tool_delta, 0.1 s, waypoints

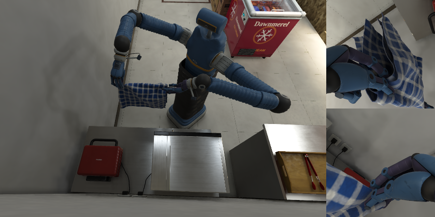R -254 755 571, -13 98 -13, -22 -16 -96, 0, tips 15 28 144, 25 43 143, 9 43 144, -10 42 138. L 5 781 562, -100 -6 -5, 7 -93 -35, 0, tips 15 -37 144, 23 -50 141, 2 -44 141, -10 -35 58. Camera 2267, 0 88 48, 100 0 0

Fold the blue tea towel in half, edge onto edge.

R535509528500504495499t502533495i493484490m497488493r500501500 L522505471507510505501t503469493i497512494m503513492r500500500
